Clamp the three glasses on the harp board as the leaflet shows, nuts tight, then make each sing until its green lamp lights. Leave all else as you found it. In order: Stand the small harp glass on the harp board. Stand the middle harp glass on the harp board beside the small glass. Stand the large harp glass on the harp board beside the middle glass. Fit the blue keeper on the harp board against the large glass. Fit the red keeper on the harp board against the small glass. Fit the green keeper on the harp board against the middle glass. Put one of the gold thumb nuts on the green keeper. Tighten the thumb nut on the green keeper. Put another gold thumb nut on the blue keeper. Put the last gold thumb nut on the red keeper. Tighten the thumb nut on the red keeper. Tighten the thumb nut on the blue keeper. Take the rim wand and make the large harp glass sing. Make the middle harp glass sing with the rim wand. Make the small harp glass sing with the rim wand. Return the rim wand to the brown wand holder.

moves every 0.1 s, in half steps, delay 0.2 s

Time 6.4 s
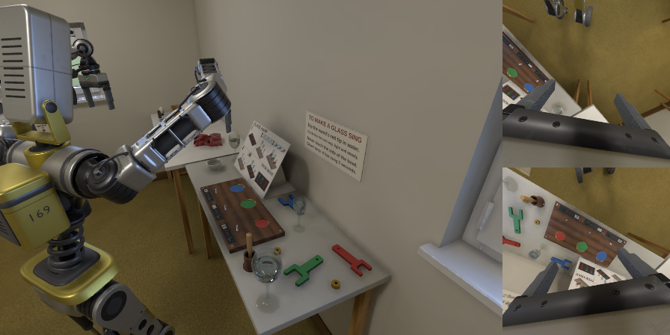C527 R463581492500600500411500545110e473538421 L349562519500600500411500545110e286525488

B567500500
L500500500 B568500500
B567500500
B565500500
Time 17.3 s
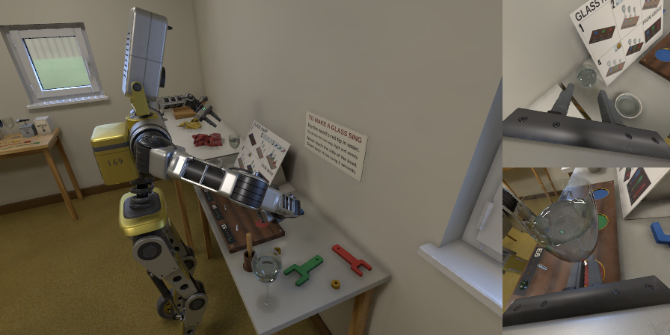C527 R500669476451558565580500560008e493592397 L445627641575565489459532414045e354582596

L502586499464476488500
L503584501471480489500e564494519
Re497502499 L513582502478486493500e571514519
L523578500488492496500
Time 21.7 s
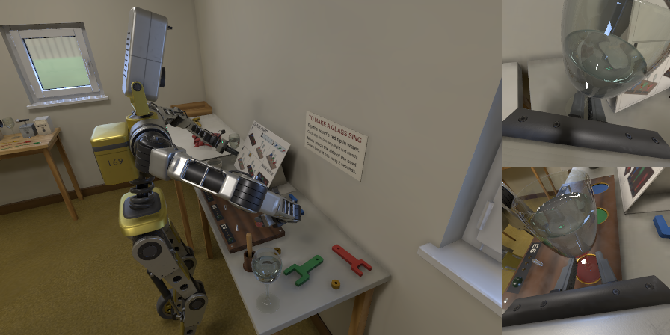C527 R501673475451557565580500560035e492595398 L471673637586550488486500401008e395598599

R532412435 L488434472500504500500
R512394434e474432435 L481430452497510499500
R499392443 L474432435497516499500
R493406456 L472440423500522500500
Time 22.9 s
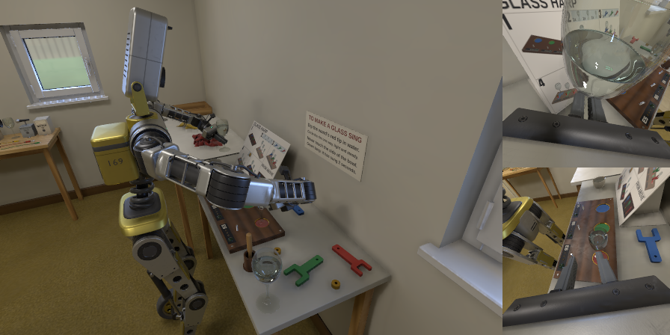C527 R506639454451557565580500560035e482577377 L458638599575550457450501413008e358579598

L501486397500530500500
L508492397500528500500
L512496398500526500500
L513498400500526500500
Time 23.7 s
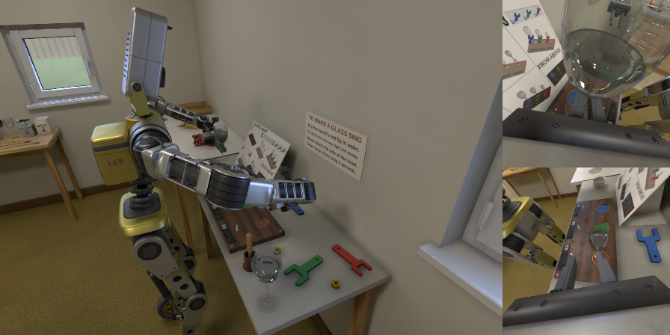C527 R506639454451557565580500560035e483577377 L460634555551550430419500441008e364578600

L521510405500526500500e591494510
L530518411500522500500
L539530418500514500500
L548536426500508500500
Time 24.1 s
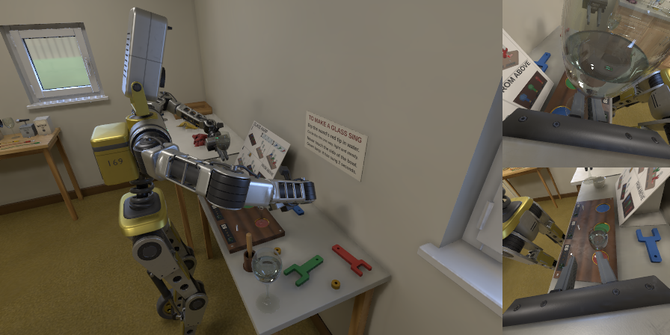C527 R506639454451557565580500560035e483577377 L464636535537550421409500458008e381578603

L554544436
L558550443
L561554446
L561554451
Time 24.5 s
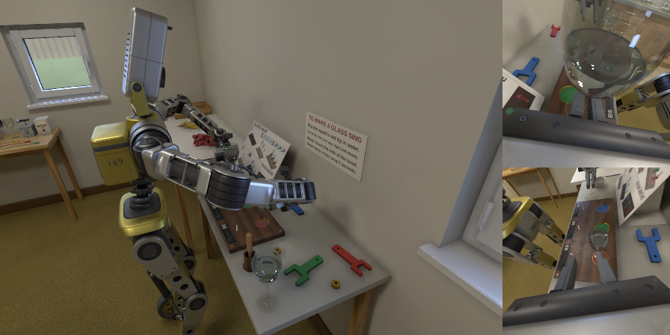C527 R506639454451557565580500560035e482577377 L474644519532550419407499463008e402582600

L555552457
L545550465
L532548478
L517546489
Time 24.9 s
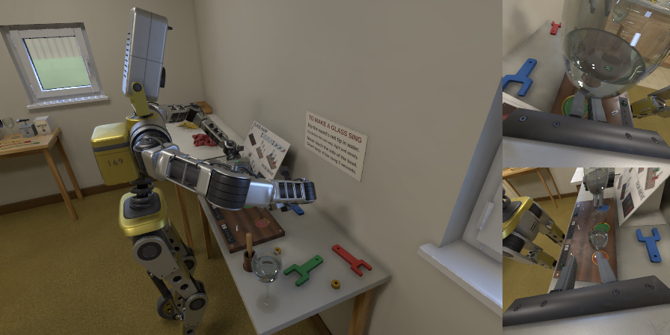C527 R506639454451557565580500560035e482577377 L486656508532550419407499463008e418591593

L508534497
L502520499
L501510502
hold
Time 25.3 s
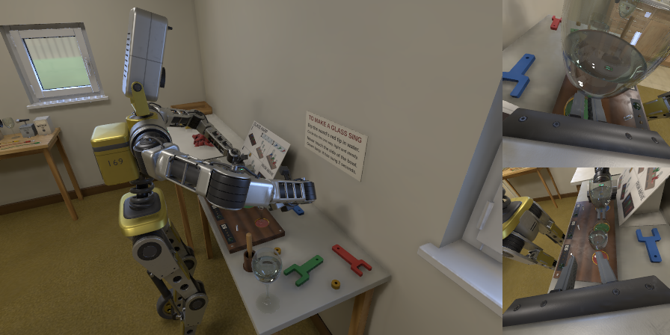C527 R506639454451557565580500560035e482577377 L489664506532550420407500463008e422600588

L498502501
hold
hold
hold
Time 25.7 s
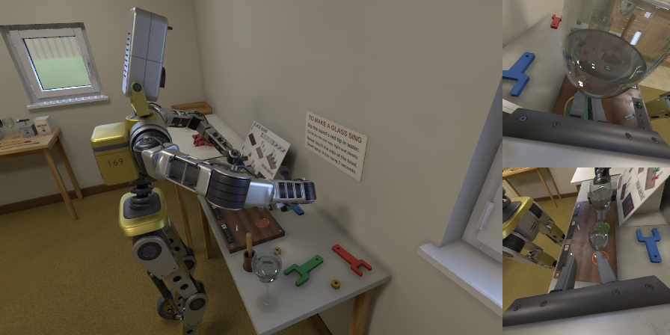C527 R506639454451557565580500560035e482577377 L489666506532550420407500462008e422601587

L500504500e502498499
L497508499499500498500e501504497
L497512499
L497514499
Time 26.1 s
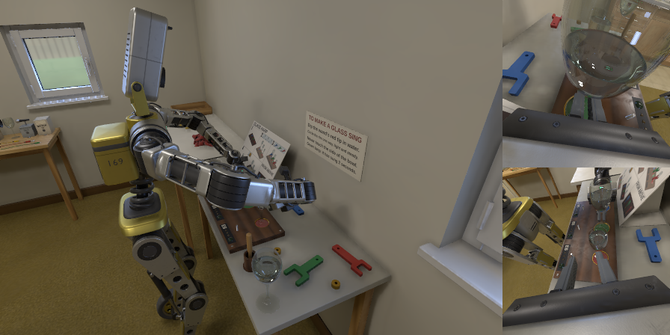C527 R506639454451557565580500560035e483577377 L489666506532550420407500462008e422601587

L500512500
L500510500
L500506500
hold
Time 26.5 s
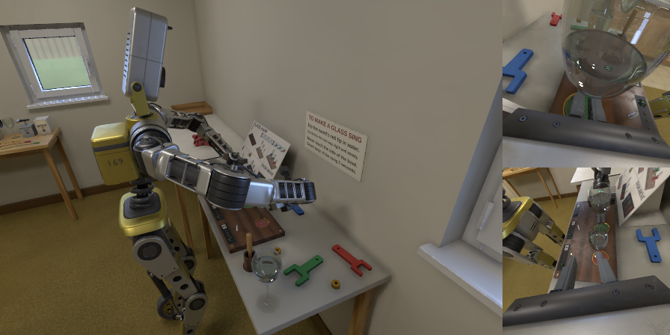C527 R506639454451557565580500560035e483577377 L489669505533550420407500462008e422603586

hold
L500504500500500500506
L500508500
hold
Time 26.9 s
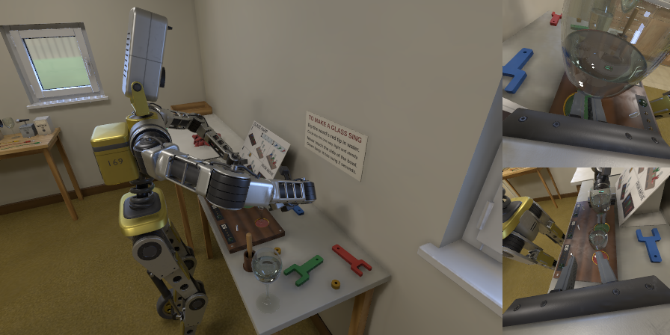C527 R506639454451557565580500560035e483577377 L489669505533549420407500462008e422603586

L500510500503500501510
L500512500503500501507
L500500500500500500517
L495494508
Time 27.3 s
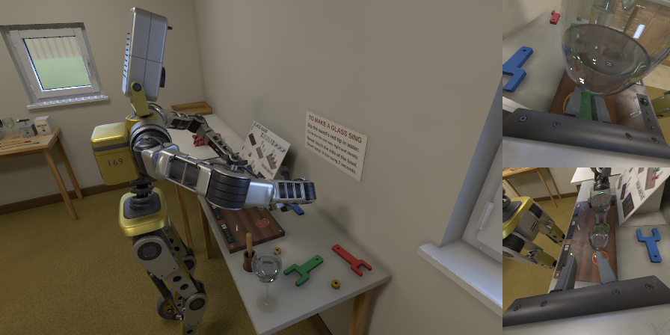C527 R506639454451557565580500560035e483577377 L489671505533550420407500462018e422604586

L490484520
L484472538
L476460557
L468458582
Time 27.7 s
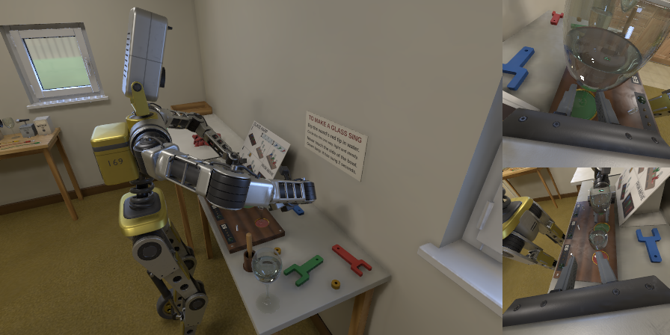C527 R506639454451557565580500560035e483577377 L488669508533550420407500462035e421603587

L459464600
L455474612e424468536
L452482615e427472528
L451488618e429478521
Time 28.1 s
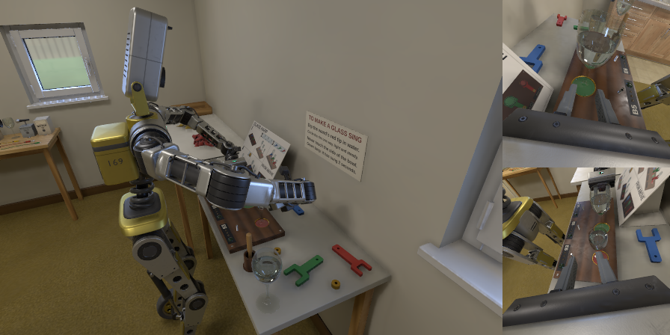C527 R506639454451557566580500560035e483577377 L480661527533550420407500462035e409596596

L451488618e435482515
L450488616e446480511
L450488616
L452488615
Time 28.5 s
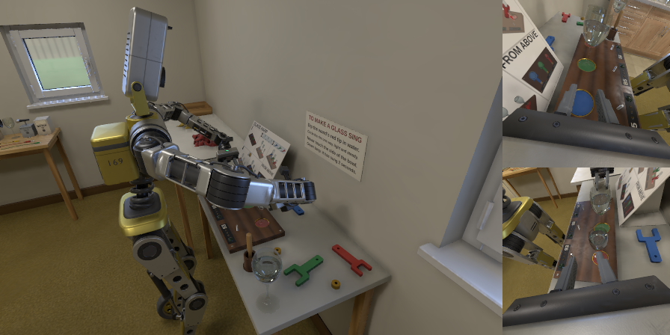C527 R506639454451557566580500560035e483577377 L470657552533550420407500462035e393591601

L453490612
L459492598
L467492580
L478494552
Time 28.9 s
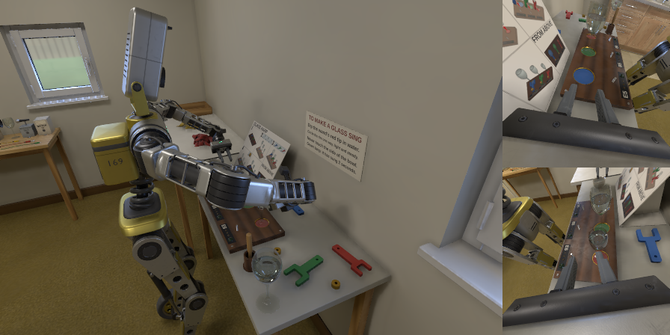C527 R506639454451557565580500560035e483577377 L459655576533550420407500462035e385588602

L486498531
L495500515
L499500504
hold
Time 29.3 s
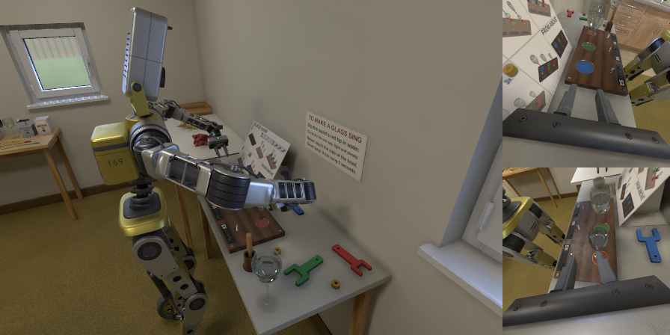C527 R506639454451557565580500560035e483577377 L455654587533550420407500462035e383588602

hold
B499500500
B491500500
B476500501
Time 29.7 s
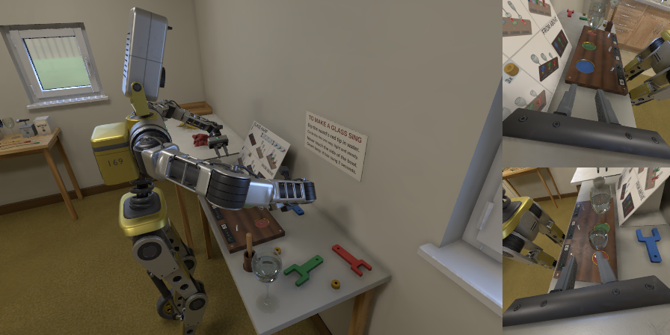C527 R506639454451557565580500560035e483577377 L455654587533550420407500462035e383588602

B460500501
B452500501
B453500501
B462500501
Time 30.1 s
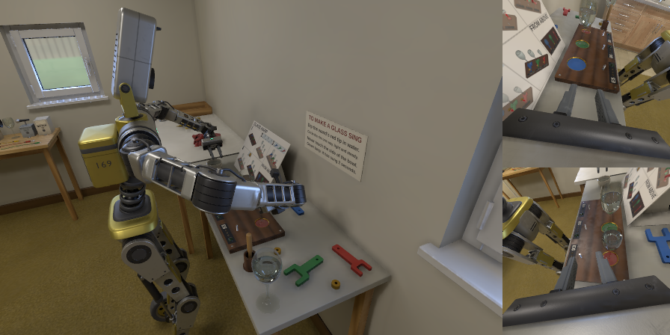C527 R496639450451557565580500560035e474577374 L444654583533550420407500462035e375588598

B478500500
hold
hold
hold
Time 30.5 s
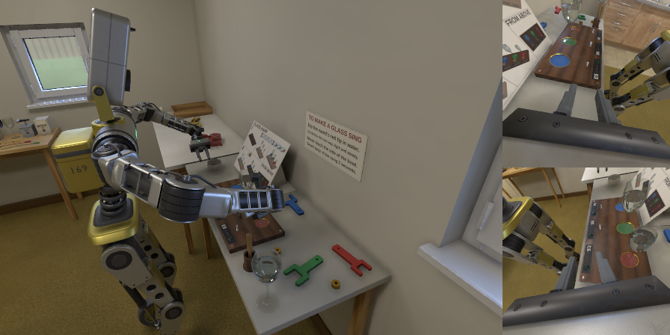C527 R482639444451557565580500560035e459577368 L430654577533550420408501462035e359588592

hold
hold
hold
hold
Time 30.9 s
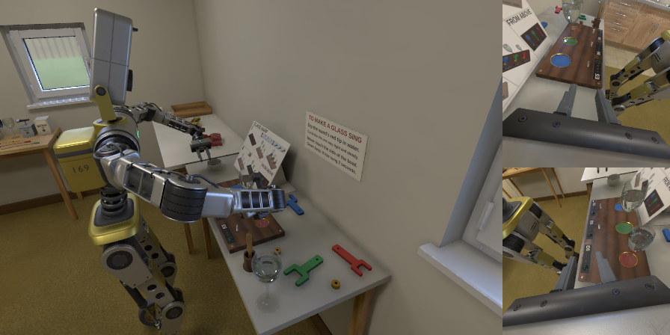C527 R483639445451557565580500560035e460577368 L431654578533550420407500462035e360588593

R497502491500506500510
R494506477499514498500
R488510455501526497500
R481514437503538497500
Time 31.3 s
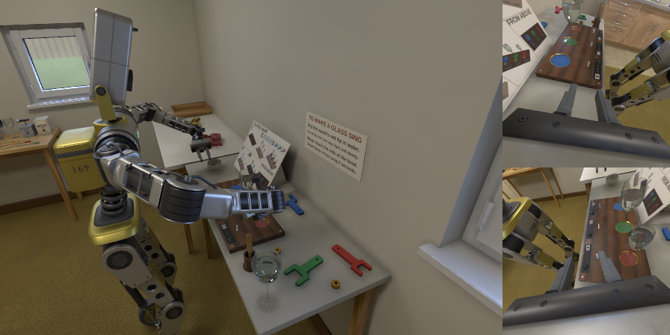C527 R483640444453558567582500558045e459577367 L432654578533550420407500462035e360588592

R473520414506552498500
R470522394508562499500
R468522382511568500500
R471524377515570501500e334510453
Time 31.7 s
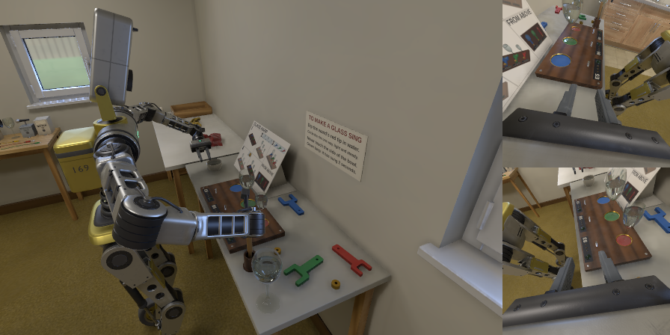C527 R479643428477556580596497529045e442578352 L432654578533550420407500462035e360588592

R484526374520570501500
R501526372523566500500
R526532372519548500500
R542534381511526500500
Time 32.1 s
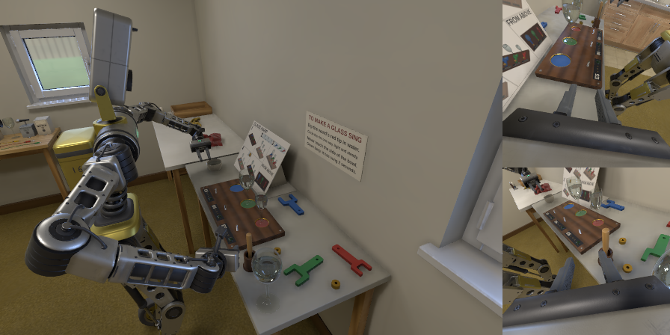C527 R474648402521546587598498478045e408581342 L431654578533550420407500462035e360588592

R543526412504510501500
R534516445
R524510461e554486504
R525510463e584462508
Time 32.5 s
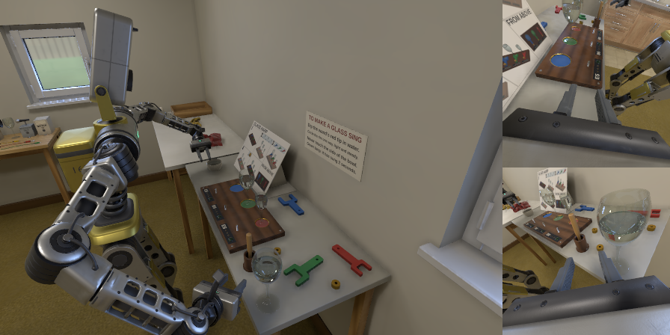C527 R481654380536539585592500461045e406586342 L432654578533550420407500462035e360588592

R528514465e593464516
R528516466e591482523
R537522461
R548532462500502500500
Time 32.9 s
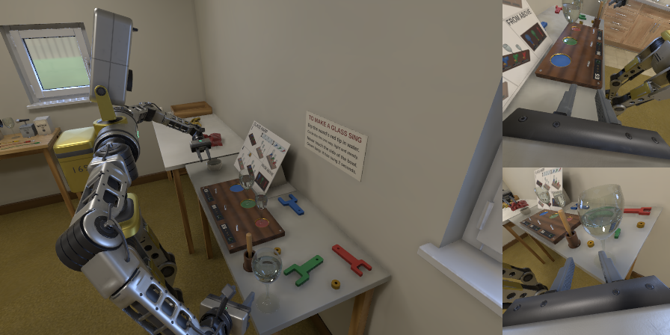C527 R487657372536539585592500461045e421581344 L432654578533550420407500462035e360588592

R542532481
R522524503
R510512509
R505508509500500500500e498508501
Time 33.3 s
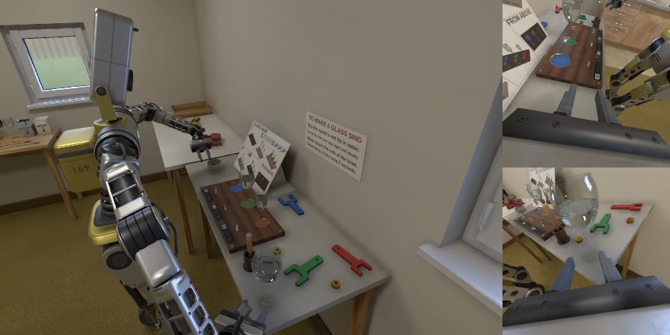C527 R495663366536539585592500461045e441585353 L432654578533550420407500462035e360588592

hold
R500502500
hold
hold
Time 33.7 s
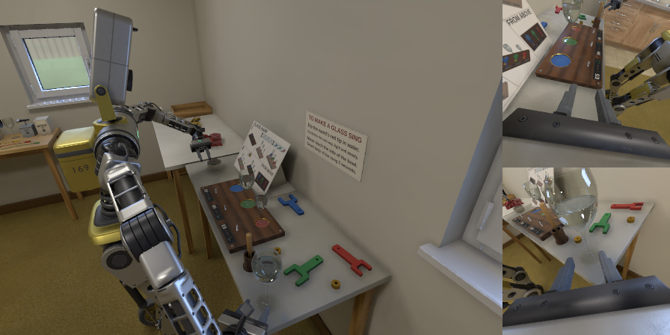C527 R495664368536539585592500461045e442588354 L431654578533550420407500462035e360588592

hold
R503504508
R509508518e500504500
R517516534e498508501
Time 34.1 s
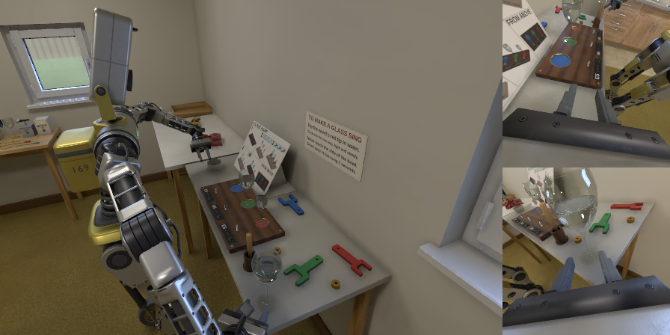C527 R496664368536539585592500461045e442588354 L431654578533550420407500462035e360588592

R521522548e501510504
R527526556e507516508
R527528556e511518513
R522524549
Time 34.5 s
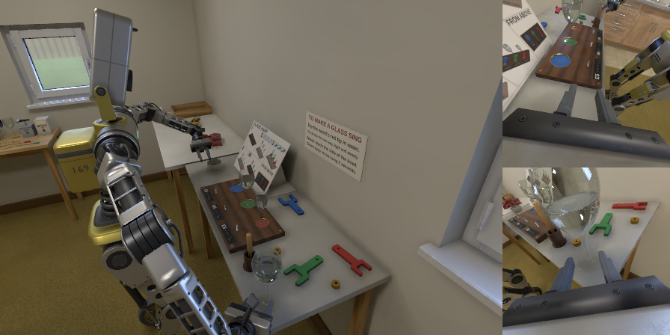C527 R499668376536539585592500461045e443589354 L431654578533550420407500462035e360588592

R516518539
R512512528
R509508518
R504504511
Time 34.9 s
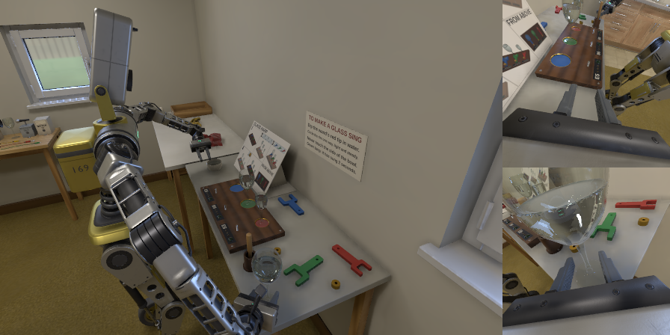C527 R504673386536539585592500461045e445593357 L431654578533550420407500462035e360588592

hold
hold
R501500497500500500460
R501500497500500500460
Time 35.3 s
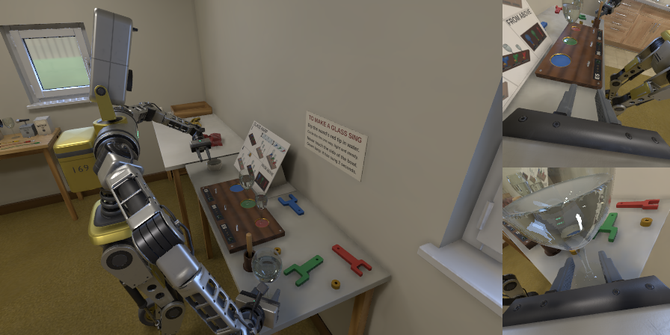C527 R504674388536539585592500461045e446593358 L431654578533550420407500462035e360588592

R500500500500500500469
hold
hold
hold
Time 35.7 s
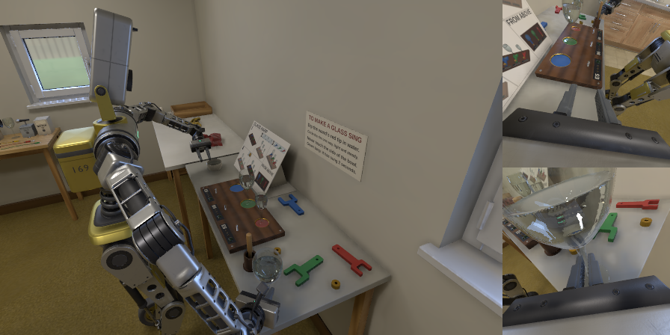C527 R504674388536539585592500461008e446593358 L431654578533550420407500462035e360588592

hold
hold
R500492500
R500480500
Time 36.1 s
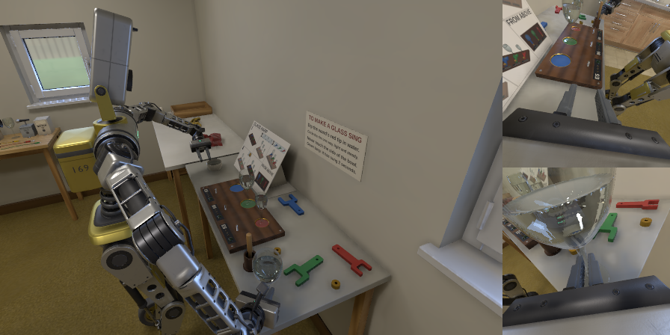C527 R504674388536539585592500461008e446593358 L431654578533550420407500462035e360588592

R503460501
R505444502
R515424505
R525412510
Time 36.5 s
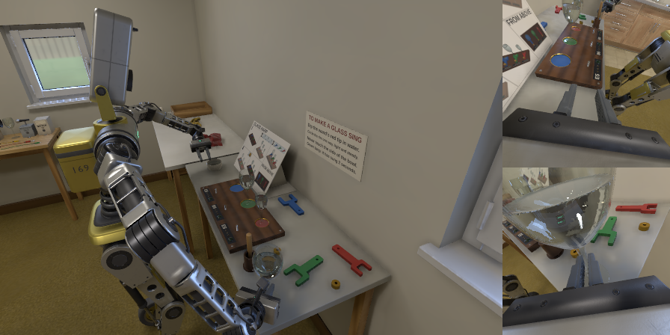C527 R505668388536540584592500461008e444590356 L432654578533550420407500462035e360588592

R538408516
R545412520502502499500
R547412519
R548412521502502499500
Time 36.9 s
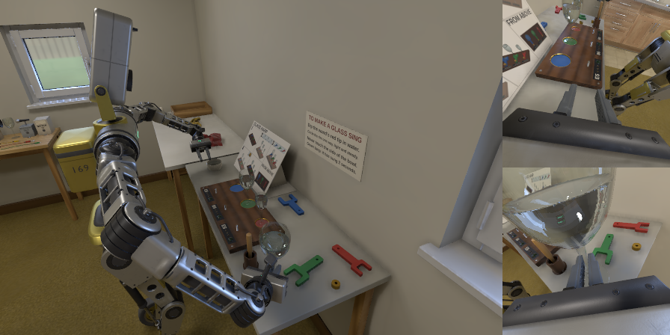C527 R511650390536540584592500461008e438582350 L431654578533550420407500462035e360588592

R546412526502504499500
R543416536
R532426552499504498500
R522440573499504498500
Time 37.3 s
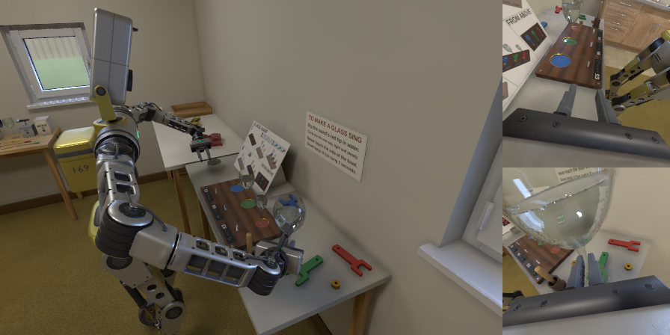C527 R521632396538539584591500458008e435579349 L432654578533550420407500462035e360588592

R506462587502506499500
R494480596
R486492596502504499500
R482496598
